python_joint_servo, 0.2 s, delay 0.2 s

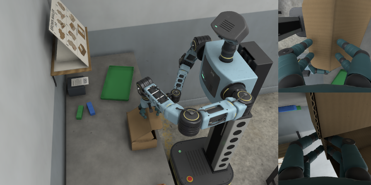R joints -2 36 -55 117 -76 -46 13, 455 -71 108, 97 24 0, -24 96 12, 0, tips 19 -14 130, 19 2 128, -19 7 129, -19 -7 130. L joints 94 20 -95 90 102 -89 -112, 436 27 173, -15 1 -99, 99 -4 -15, 52, tips 19 34 131, 19 -34 131, -19 -34 131, -19 34 131. Torso joints 725. Base. Camera 665 891 1249, -13 -69 -72, -98 20 -1
right.servo_j([-0.032, 0.631, -0.960, 2.049, -1.327, -0.796, 0.223])
right.gripper.move(0.000)
right.move_thumb(0.019, -0.014, 0.130)
right.move_index(0.019, 0.002, 0.128)
right.move_middle(-0.019, 0.007, 0.129)
right.move_ring(-0.019, -0.007, 0.130)
left.servo_j([1.645, 0.344, -1.664, 1.577, 1.773, -1.560, -1.957])
left.gripper.move(0.052)
left.move_thumb(0.019, 0.034, 0.131)
left.move_index(0.019, -0.034, 0.131)
left.move_middle(-0.019, -0.034, 0.131)
left.move_ring(-0.019, 0.034, 0.131)
torso.move(0.725)
base.move(0.000, 0.000, 0.000)

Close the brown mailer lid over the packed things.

right.servo_j([-0.029, 0.649, -0.963, 2.052, -1.323, -0.782, 0.206])
right.gripper.move(0.001)
right.move_thumb(0.019, -0.012, 0.130)
right.move_index(0.019, -0.009, 0.122)
right.move_middle(-0.019, 0.000, 0.126)
right.move_ring(-0.019, 0.005, 0.124)
left.servo_j([1.645, 0.345, -1.670, 1.578, 1.770, -1.553, -1.956])
left.gripper.move(0.051)
